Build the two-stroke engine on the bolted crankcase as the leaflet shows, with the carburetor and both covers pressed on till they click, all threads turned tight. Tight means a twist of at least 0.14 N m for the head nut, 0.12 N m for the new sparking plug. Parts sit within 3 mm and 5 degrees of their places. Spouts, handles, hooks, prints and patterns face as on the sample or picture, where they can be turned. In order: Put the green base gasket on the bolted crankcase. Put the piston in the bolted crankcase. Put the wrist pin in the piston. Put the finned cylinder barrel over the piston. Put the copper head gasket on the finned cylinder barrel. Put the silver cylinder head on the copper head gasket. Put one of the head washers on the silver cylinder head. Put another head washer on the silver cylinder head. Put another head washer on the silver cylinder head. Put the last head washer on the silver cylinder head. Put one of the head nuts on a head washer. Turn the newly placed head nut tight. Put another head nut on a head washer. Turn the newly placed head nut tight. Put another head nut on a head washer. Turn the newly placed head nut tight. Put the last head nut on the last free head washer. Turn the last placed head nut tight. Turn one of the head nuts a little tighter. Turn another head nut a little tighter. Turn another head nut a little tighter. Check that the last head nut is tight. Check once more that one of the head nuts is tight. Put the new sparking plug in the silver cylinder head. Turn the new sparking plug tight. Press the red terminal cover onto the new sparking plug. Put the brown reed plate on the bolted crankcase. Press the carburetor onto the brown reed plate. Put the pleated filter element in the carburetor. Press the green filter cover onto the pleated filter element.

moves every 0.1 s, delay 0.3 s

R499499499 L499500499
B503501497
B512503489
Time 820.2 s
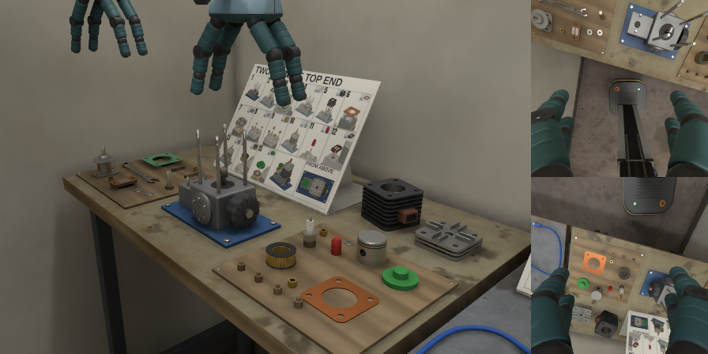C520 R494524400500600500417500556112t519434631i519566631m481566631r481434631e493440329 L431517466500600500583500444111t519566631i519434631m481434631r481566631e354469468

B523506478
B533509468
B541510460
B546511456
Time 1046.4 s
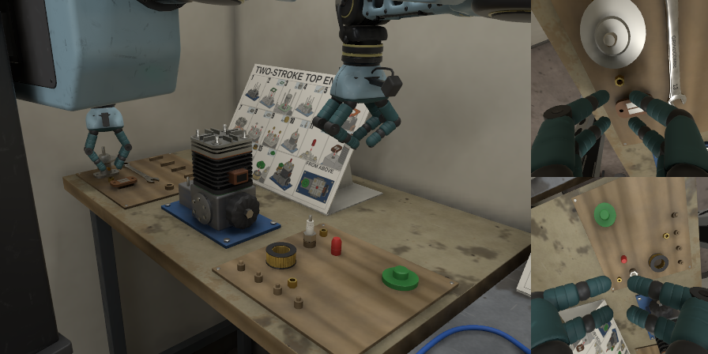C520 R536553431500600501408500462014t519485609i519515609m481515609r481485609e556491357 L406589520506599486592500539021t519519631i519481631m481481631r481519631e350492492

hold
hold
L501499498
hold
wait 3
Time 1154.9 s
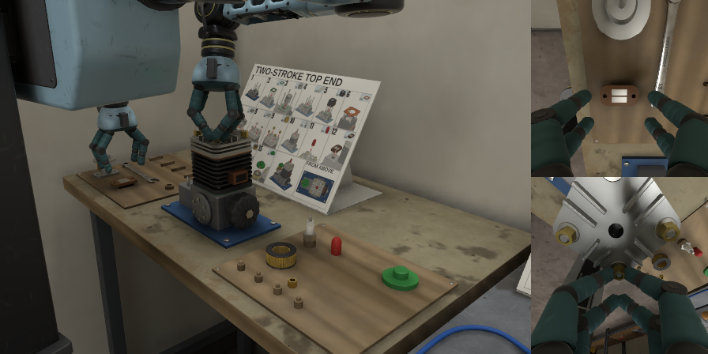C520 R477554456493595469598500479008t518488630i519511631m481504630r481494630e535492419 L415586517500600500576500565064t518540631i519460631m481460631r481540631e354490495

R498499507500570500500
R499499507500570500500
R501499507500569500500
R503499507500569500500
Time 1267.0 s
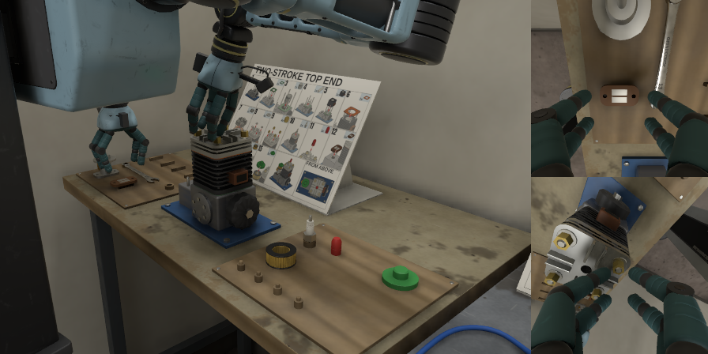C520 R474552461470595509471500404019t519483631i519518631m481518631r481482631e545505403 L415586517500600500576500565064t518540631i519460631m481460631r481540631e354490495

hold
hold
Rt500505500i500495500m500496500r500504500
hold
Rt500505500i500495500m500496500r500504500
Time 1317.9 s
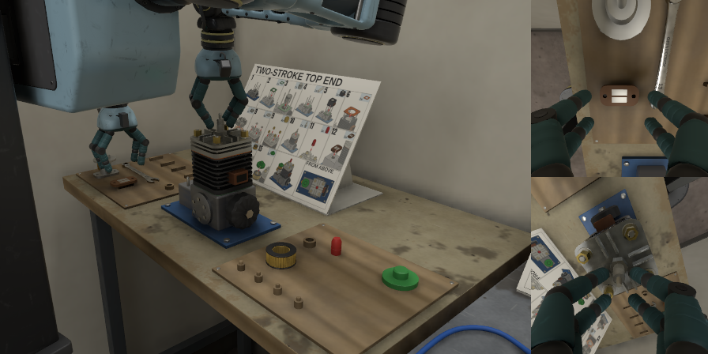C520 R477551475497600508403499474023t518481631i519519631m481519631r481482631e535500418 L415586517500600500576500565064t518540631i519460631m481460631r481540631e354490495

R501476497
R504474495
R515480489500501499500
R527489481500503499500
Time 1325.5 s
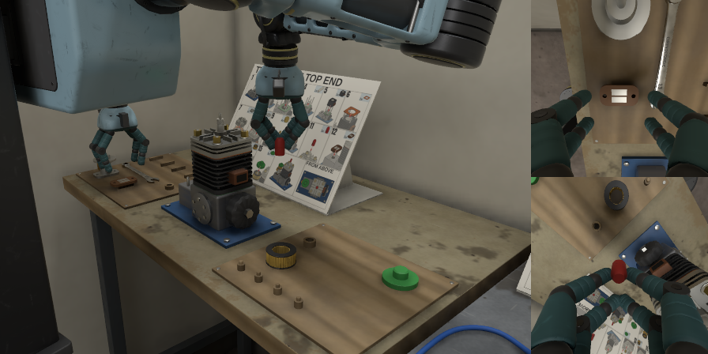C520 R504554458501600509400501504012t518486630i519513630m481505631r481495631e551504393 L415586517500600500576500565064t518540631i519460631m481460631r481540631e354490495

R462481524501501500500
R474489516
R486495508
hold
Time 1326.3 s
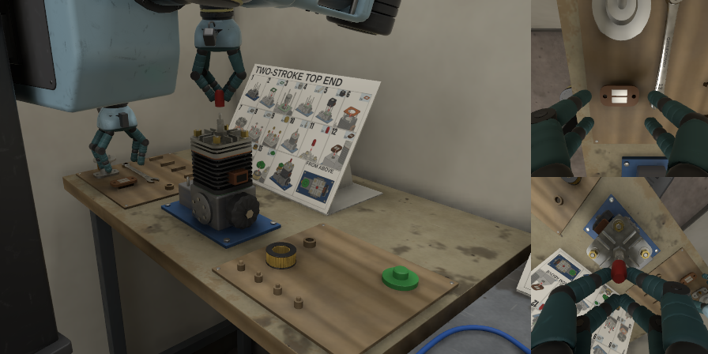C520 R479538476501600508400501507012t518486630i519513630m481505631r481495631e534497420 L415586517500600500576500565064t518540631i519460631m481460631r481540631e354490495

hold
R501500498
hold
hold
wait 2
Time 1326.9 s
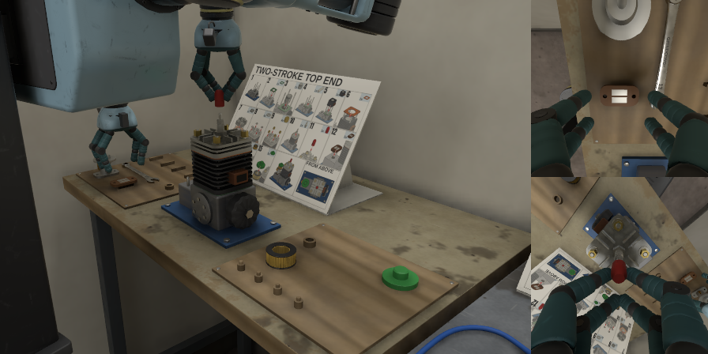C520 R479538476501600509400500507012t518486630i519513630m481505631r481495631e534497420 L415587517500600500576500565064t518540631i519460631m481460631r481540631e354490495

R500501498
R500502498501500500500
R500504498
R500505498
R500506498
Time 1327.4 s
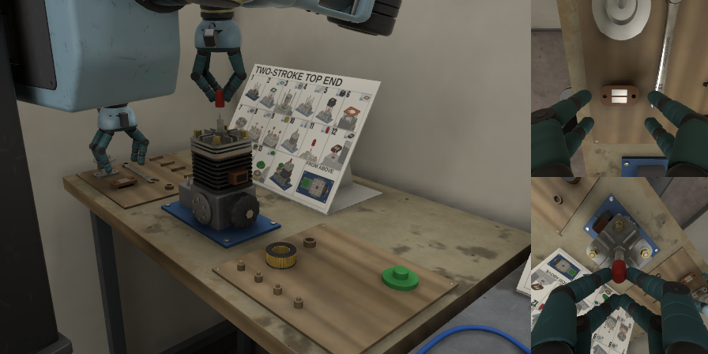C520 R479539476501600509400500507012t518486630i519513630m481505631r481495631e534497420 L415587517500600500576500565064t518540631i519460631m481460631r481540631e354490495

R501507499
R501507499
R500507499
R500505498
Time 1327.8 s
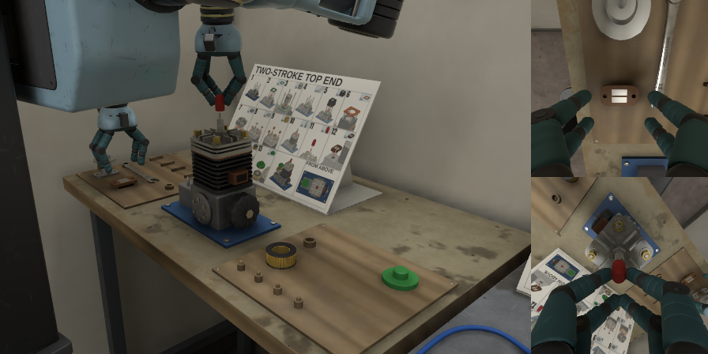C520 R479541476501600510400500507012t518486630i519513630m481505631r481495631e534498419 L415586517500600500576500565064t518540631i519460631m481460631r481540631e354490495

R500505498
R501503498
R500503498
R500503498
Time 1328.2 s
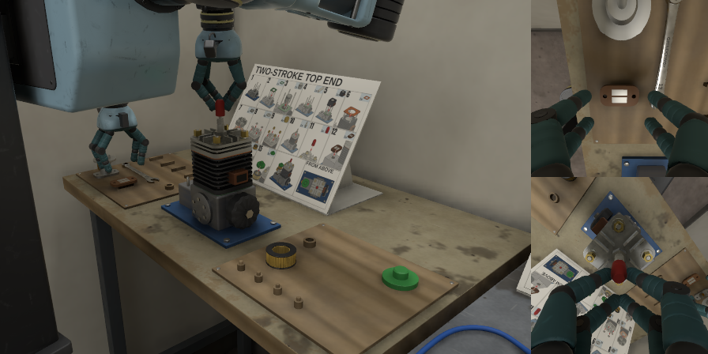C520 R479543476501600510400500507012t518486630i519513630m481505631r481495631e534499419 L415587517500600500576500565064t518540631i519460631m481460631r481540631e354490495

R500503498
R501502498
R500499498
hold
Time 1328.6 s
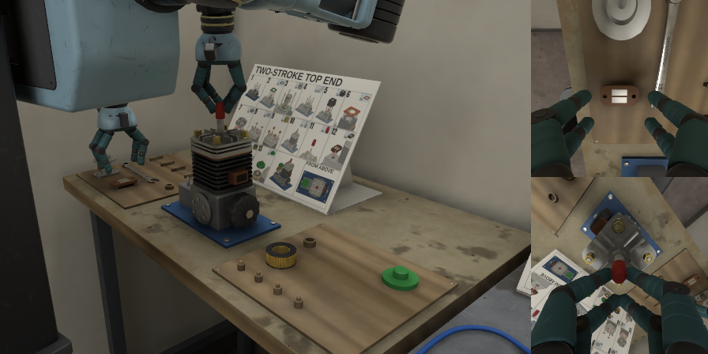C520 R479544476501600510400500507012t518486630i519513630m481505631r481495631e534499419 L415587517500600500576500565064t518540631i519460631m481460631r481540631e354490495

hold
hold
hold
hold
R501500498t500518492i500473485m500472482r500528482
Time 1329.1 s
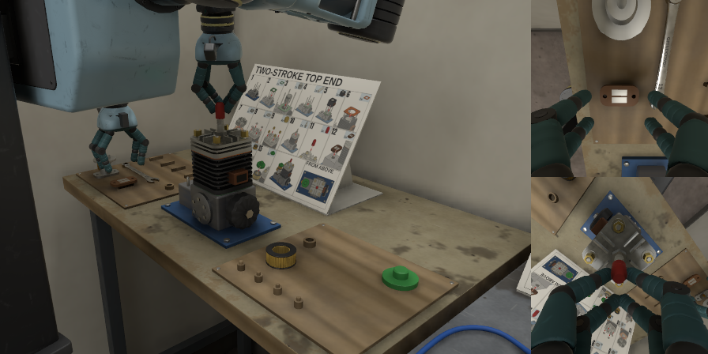C520 R479544476501600509400500507012t518486630i519513630m481505631r481495631e534499419 L415587517500600500576500565064t518540631i519460631m481460631r481540631e354490495

R501501498t500528483i500459470m500460465r500540465
R501502498t500533478i500454460m500456454r500544455
R501503498i500454459m500456454r500544454
R500505498
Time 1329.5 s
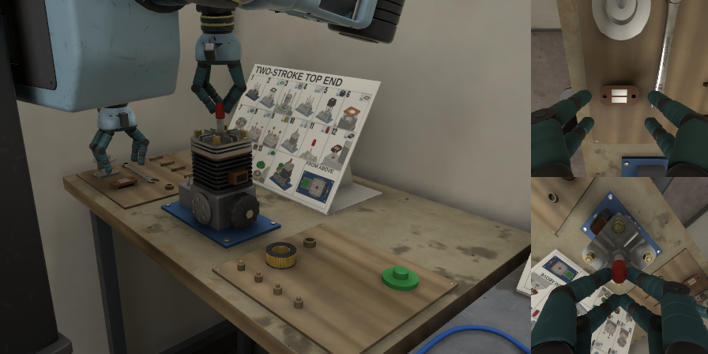C520 R479544476501600510400500507011t518486630i519513630m481505631r481495631e534499419 L415587517500600500576500565064t518540631i519460631m481460631r481540631e354490495

R500506498m500456454
R500507498
R501508498
R501508498
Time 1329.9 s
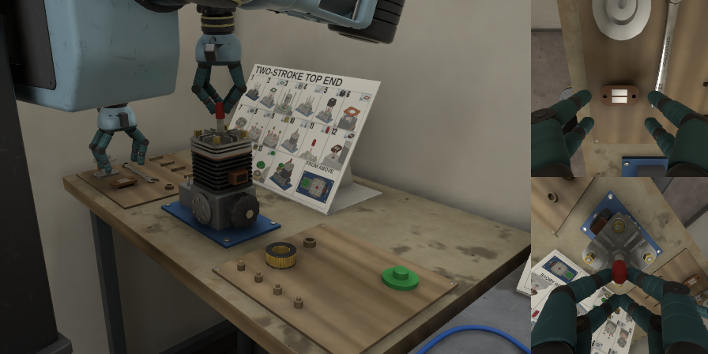C520 R479544476501600510400500507010t518487629i519513630m481505630r481496630e534499419 L415586517500600500576500565064t518540631i519460631m481460631r481540631e354490495

R501509498
R501509498501501500500
hold
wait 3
R500509498
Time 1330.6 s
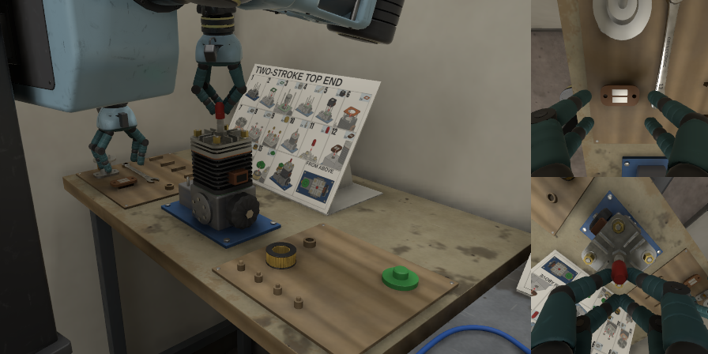C520 R479545476501600509400500508010t518487629i519513630m481505630r481496630e534500419 L415586517500600500576500565064t518540631i519460631m481460631r481540631e354490495

R501510498
R501512498
R501513498
hold
R501513498
hold
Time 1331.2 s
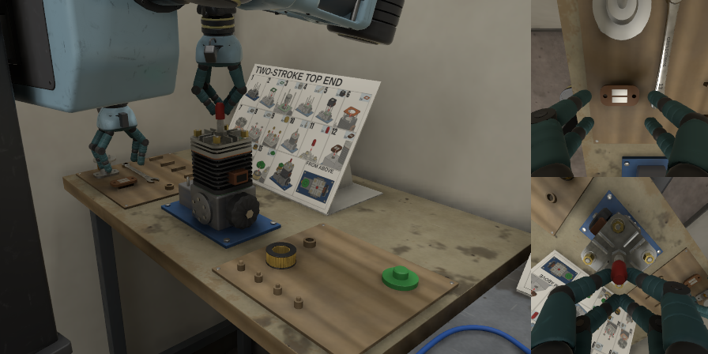C520 R479545476500600509400500508010t518487629i519512629m481505630r481496630e534500419 L415586517500600500576500565064t518540631i519460631m481460631r481540631e354490495

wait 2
R501511497
R501508497
R501505497
R501502497
R501500497
R501499497
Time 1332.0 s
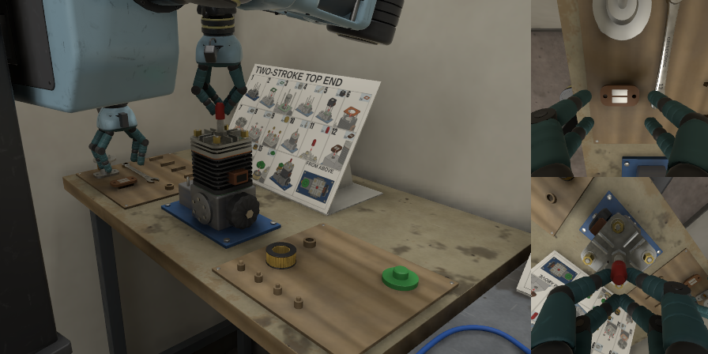C520 R479545476500600509400500508010t518487628i519512629m481505630r481496630e534500419 L415587517500600500576500565064t518540631i519460631m481460631r481540631e354490496

R500498497
hold
hold
hold
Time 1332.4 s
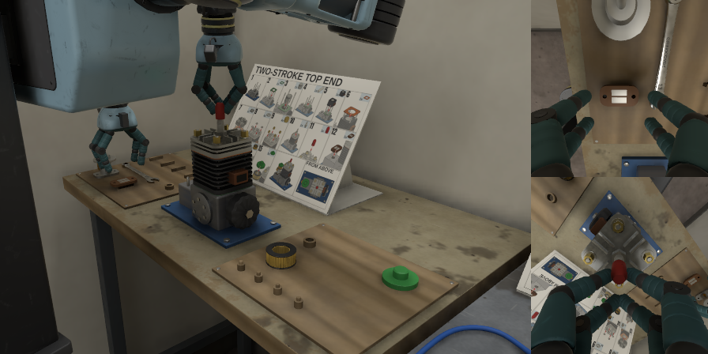C520 R479545476500600510400500508010t518487629i519513630m481505630r481496630e535500419 L415587517500600500576500565064t518540631i519460631m481460631r481540631e354490495

Rt500518491i500472484m500472481r500528481
Rt500501500i500500499m500501500r500501500
Rt500498500i500502500m500502500r500498500
R501499498t500496500i500504500m500504500r500496500
Rt500493500i500506500m500511499r500488499
Rt501491501i500507501m500512500r500487500
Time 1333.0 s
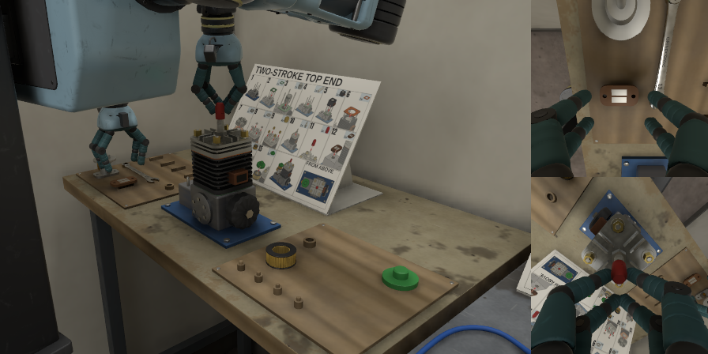C520 R479544476501599510400500508013t518485629i519515630m481507631r481495631e535500418 L415586517500600500576500565064t518540631i519460631m481460631r481540631e354490495

Rt501496501i500504501m500511500r500489500
Rt501501501i500501500
Ri500499500r500497500
hold
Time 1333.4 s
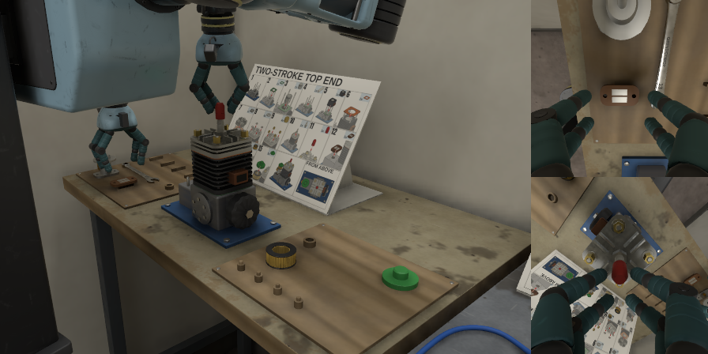C520 R479544476501599510400500508028t518477630i519521630m481517631r481484631e535499418 L415586517500600500576500565064t518540631i519460631m481460631r481540631e354490495

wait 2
R500497498
R500493498i500501500
R500488498
R500483498
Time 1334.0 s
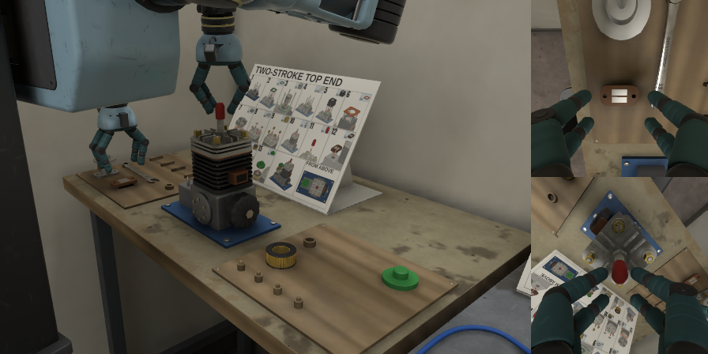C520 R479544476501599510400500508025t519480630i519521631m481521631r481479631e535499418 L415586517500600500576500565064t518540631i519460631m481460631r481540631e354490495

R502479497500499500500
R506478494500497500500
R517484485499495500500
R528492476499492500500
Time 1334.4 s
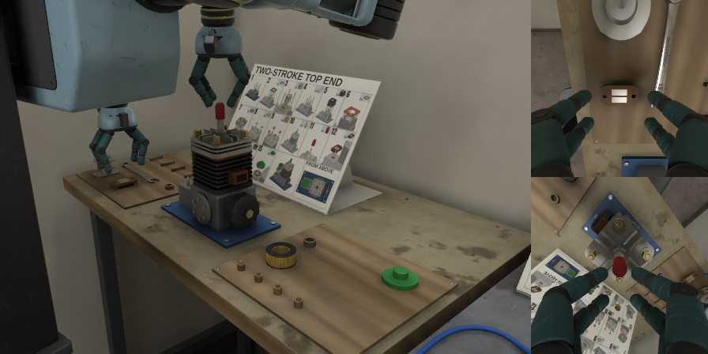C520 R479540476501599510400500508026t519480630i519521631m481521631r481479631e535498419 L415586517500600500576500565064t518540631i519460631m481460631r481540631e354490495

R541503466498488500500
R549513460497485500500
R554520456497482500500
R555524455496479499500
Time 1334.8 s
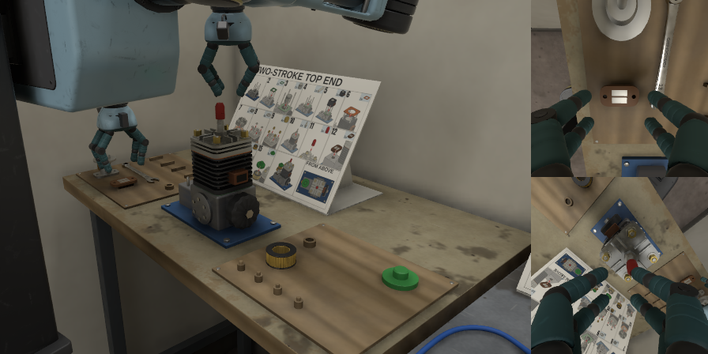C520 R485535471500600510400500501026t519480630i519521631m481521631r481479631e539496415 L415587517500600500576500565064t518540631i519460631m481460631r481540631e354490495

R554525455496478499500
R554525455496478498500
R554525454496479498500
R554523454496480498500
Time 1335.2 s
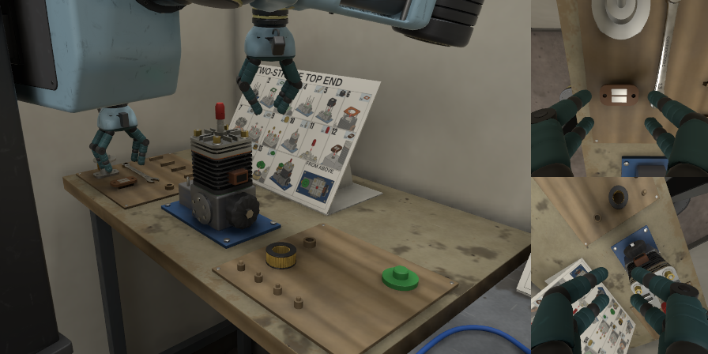C520 R504542457498600506402500479026t519480630i519521631m481521631r481479631e551498397 L415586517500600500576500565064t518540631i519460631m481460631r481540631e354490495

R552520456497483499500
R548515460498486499500
R538509468498491499500
R527505477499494499500
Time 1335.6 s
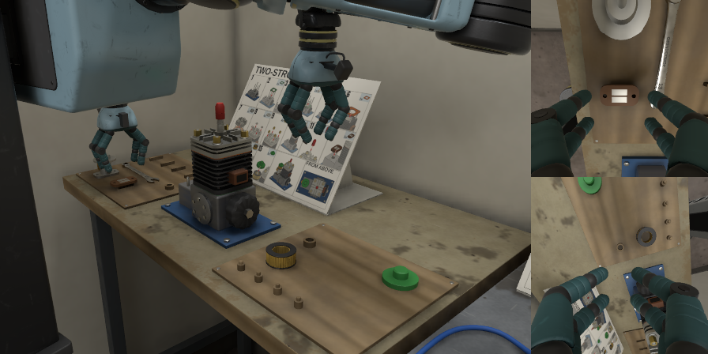C520 R522550442499600502410500456026t519480630i519521631m481521631r481479631e556499375 L415586517500600500576500565064t518540631i519460631m481460631r481540631e354490495

R515502487
hold
hold
hold
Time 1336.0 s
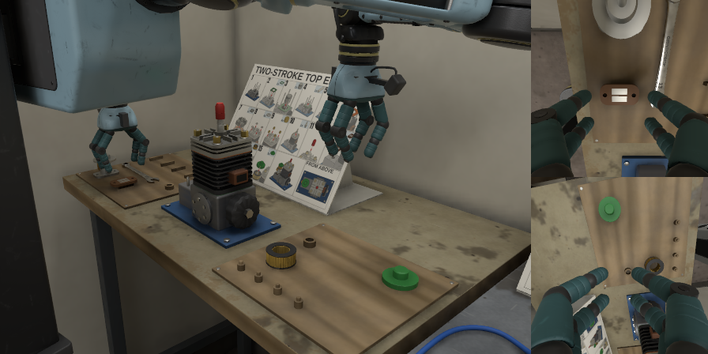C520 R535553432499600500416499446026t519480630i519521631m481521631r481479631e556497359 L415586517500600500576500565064t518540631i519460631m481460631r481540631e354490495

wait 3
R499499499
hold
hold
R499500499 L500503499
L500508499
L499515499
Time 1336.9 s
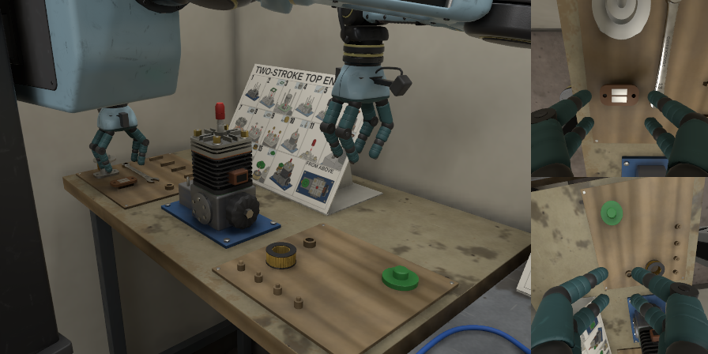C520 R536553431499600500416500446026t519480630i519521631m481521631r481479631e556496357 L415586517500600500576500565064t518540631i519460631m481460631r481540631e354490495

L499521499
L499521499
L500517499
L500512499
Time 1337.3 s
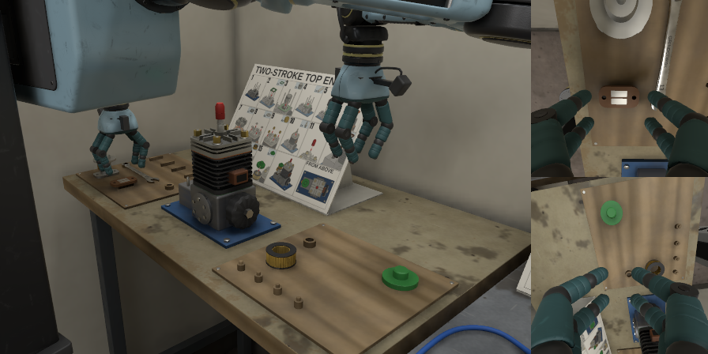C520 R536553431499600500416500446026t519480630i519521631m481521631r481479631e556496357 L415589517500600500576500565064t518540631i519460631m481460631r481540631e355491496

L500507498
hold
L499501499
hold
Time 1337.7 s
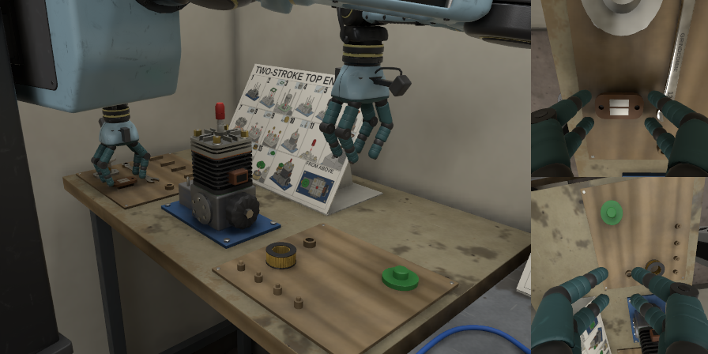C520 R536554431499600500416500446026t519480630i519521631m481521631r481479631e556496357 L415595517500600500576500565064t518540631i519460631m481460631r481540631e358492498

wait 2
Lt500495500i500505500m500505500r500495500
hold
Lt500495500m500505500r500495500
Lt500495500i500505500m500505500r500495500
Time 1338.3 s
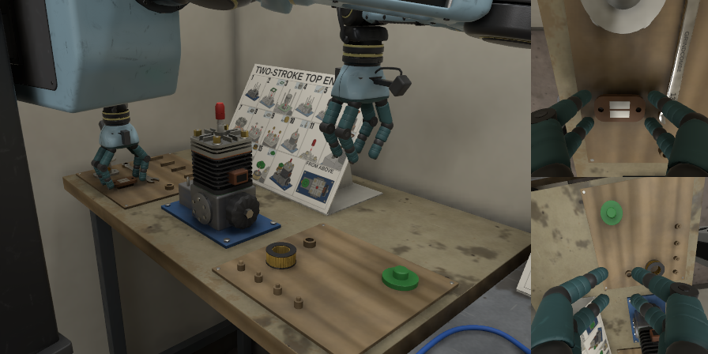C520 R536554431499600500416500446026t519480630i519521631m481521631r481479631e556496357 L415597517500600500576500565064t518540631i519460631m481460631r481540631e358493498

Lt500495500i500505500m500505500r500495500
Lt500495500i500505500m500505500r500495500
Lt500500499i500501500m500500501r500495500
Lt500498499i500504499m500504499r500497499
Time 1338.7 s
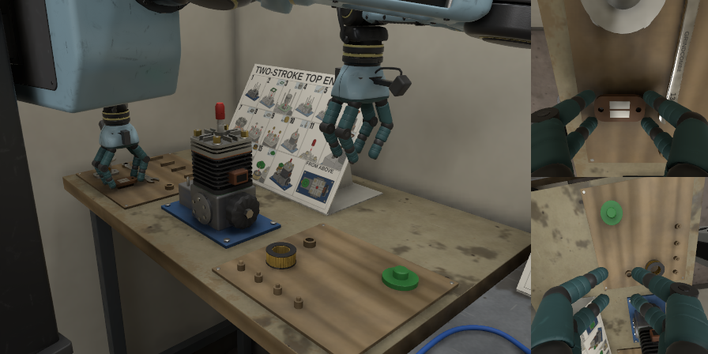C520 R536554431499600500416500446026t519480630i519521631m481521631r481479631e556496357 L415597517500600500576500565053t518534631i519465631m481465631r481535631e358493498

Lt500494499i500509499m500510499r500492499
Lt500492499i500512498m500512498r500491498
Lt500493499
Li500509498
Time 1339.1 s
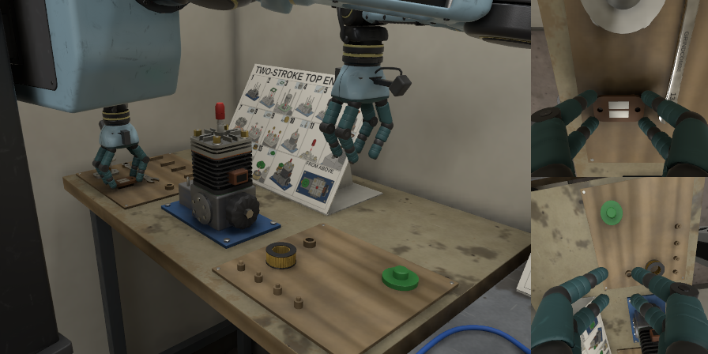C520 R536554431499600500416500446026t519480630i519521631m481521631r481479631e556496357 L415596517500600500576500565049t518532631i519467631m481466631r481532631e358493498

hold
hold
L500497499t500495500i500506499m500508499r500495500
L500494499
L502488498
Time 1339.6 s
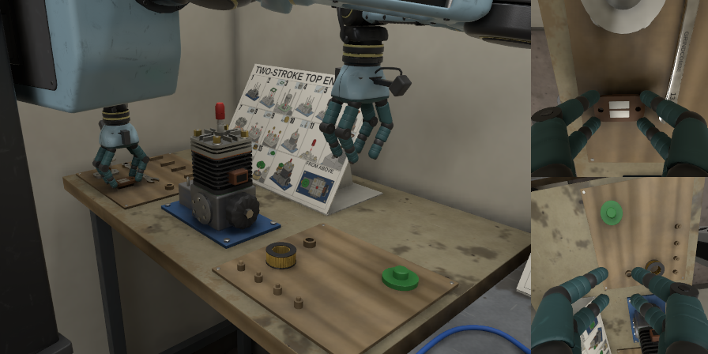C520 R536554431499600500416500446026t519480630i519521631m481521631r481479631e556496357 L415596517500600500576500565045t519531631i519470631m481469631r481530630e358493498

L505483496t500493499i500508499m500509499r500492499
L516479490t500493498i500509498m500508498r500491498
L528477482t500493499i500508499m500508499r500491499
L533480479t500497501i500502501m500502501r500498501
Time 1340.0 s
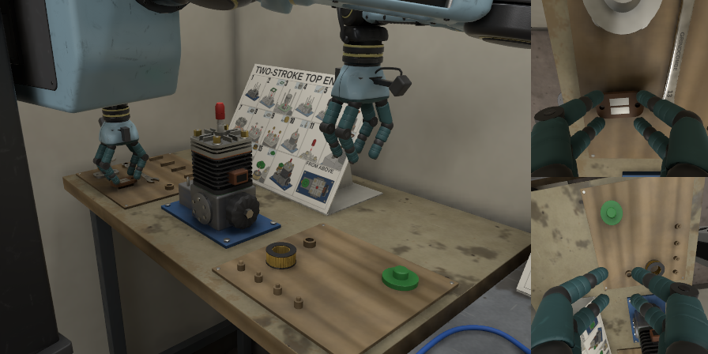C520 R536554431499600500416500446026t519480630i519521631m481521631r481479631e556496357 L415594517500600500576500565035t519526631i519475630m481475630r481525630e357492498

L524488485t500498502i500500502m500501502r500499502
L512495492t500498501i500501502m500501502r500499502
Lt500496500i500502501m500503501r500497501
Lt500495500i500504500m500504500r500495500
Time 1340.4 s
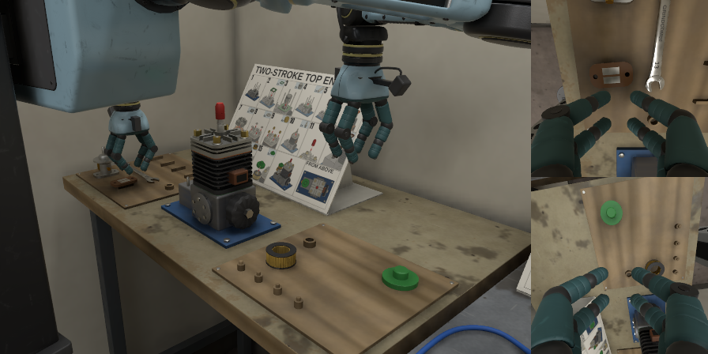C520 R536554431499600500416500446026t519480630i519521631m481521631r481479631e556496357 L424587511500600500576500565021t519520630i519482630m481482630r481518630e359491499

Lt500495500i500505500m500505500r500495500
Lt500495500m500505500r500495500
Lt500495500i500504500m500505500r500495500
Lt500495500i500504500m500505500r500495500
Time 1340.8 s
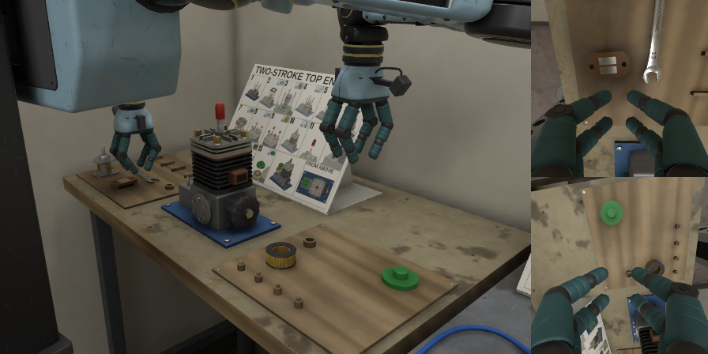C520 R536553431499600500416500446026t519480630i519521631m481521631r481479631e556496357 L426586511500600500576500565015t519515631i519484631m481485631r481515631e361491500

Lt500495500i500504500m500505500r500495500
Lt500495500i500504500m500505500r500495500
L494500502500499500500t500513500i500490500m500488500r500512500
L484502508500497500500t500526500i500477500m500475500r500526500
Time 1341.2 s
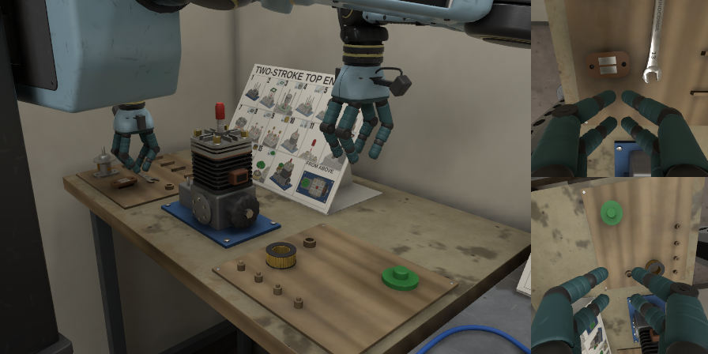C520 R536554431499600500416500446026t519480630i519521631m481521631r481479631e556496357 L426586511500600500576500565004t519509631i519489631m481490631r481509631e361491500

L475505513500494500500t500531500i500471500m500469500r500531500
L470506516500494500500i500478500
L472505515500494500500
hold
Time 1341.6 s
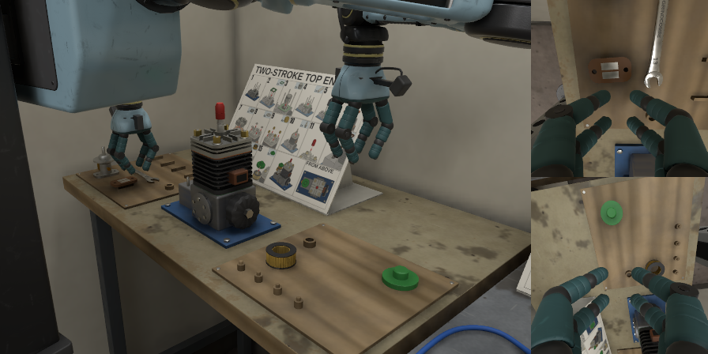C520 R536554431499600500416500446026t519480630i519521631m481521631r481479631e556496357 L423587512500600500575500567031t519525632i519477631m481477632r481523632e360491499

L492501504
hold
hold
hold
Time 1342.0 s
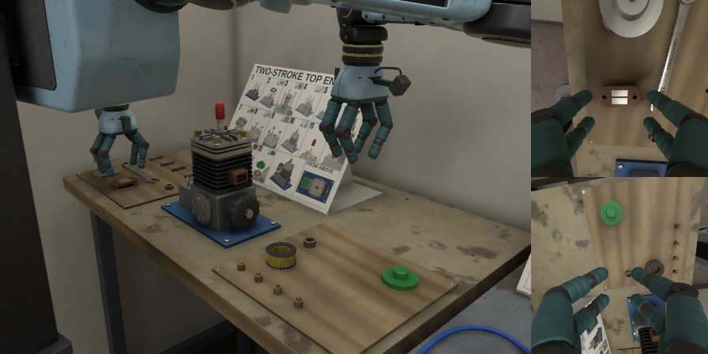C520 R536553431499600500416500446026t519480630i519521631m481521631r481479631e556496357 L415588517501600500570500571062t519540631i519461631m481460631r481539632e354491496

L500503499
L500507499
L500514499
L500519499501500501500
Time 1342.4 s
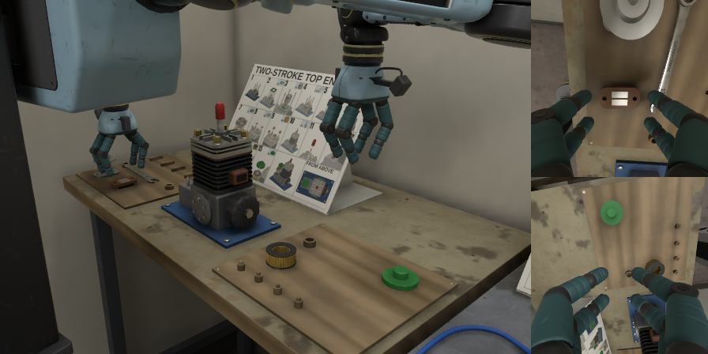C520 R536554431499600500416500446026t519480630i519521631m481521631r481479631e556496357 L415589517500600500570500571063t519540631i519460631m481460631r481539631e354491496

L500519499
L500515498
L500510498
L499507499
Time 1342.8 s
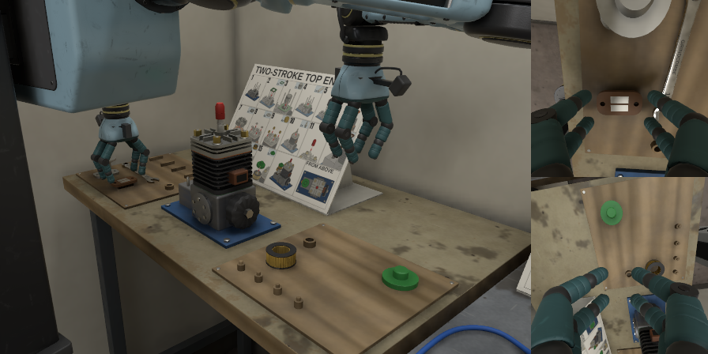C520 R536554431499600500416500446026t519480630i519521631m481521631r481479631e556496357 L415594517500600500570500571063t519540631i519460631m481460631r481539631e356492497

hold
hold
hold
hold
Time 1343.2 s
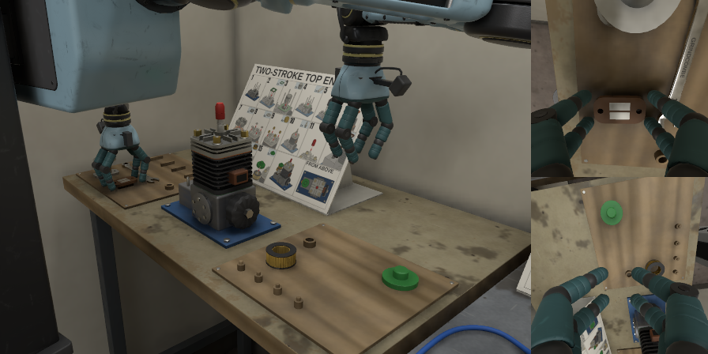C520 R536554431499600500416500446026t519480630i519521631m481521631r481479631e556496357 L415598517499600500570500571063t519540631i519460631m481460631r481539631e359494498

Lt500495500i500505500m500504500r500495500
hold
Lt500495500i500505500m500505500
Lt500495500i500505500m500505500r500495500
Lt500495500i500505500m500505500r500495500
Lt500495500i500505500m500505500r500495500
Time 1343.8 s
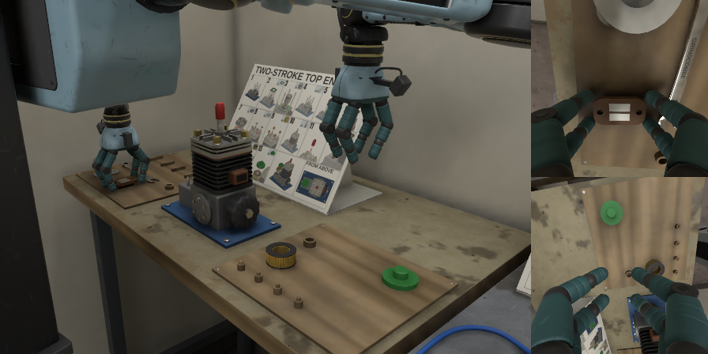C520 R536554431499600500416500446026t519480630i519521631m481521631r481479631e556496357 L415598517499600500570500571057t519536631i519463631m481462631r481537632e359494499

Lt500499499i500502499m500502499r500498499
Lt500496499i500507499m500507499r500493499
Lt500493499i500511498m500511498r500489498
hold
Lt500494499
hold
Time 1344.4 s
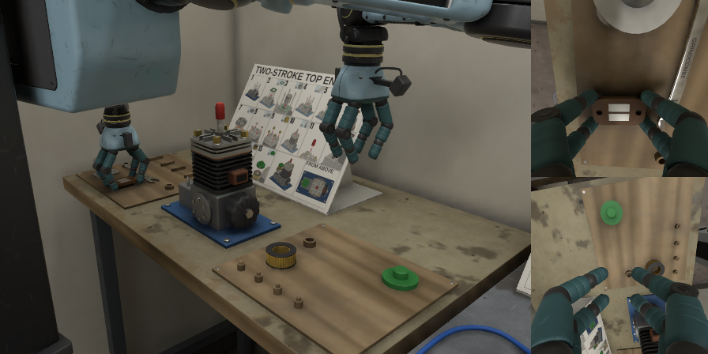C520 R536554431499600500416500446026t519480630i519521631m481521631r481479631e556496357 L415598517499600500570500571047t519531631i519468631m481467631r481532631e359494499

hold
L500497499
L500494499
L500491499
L499489499
L499487499
L499486499
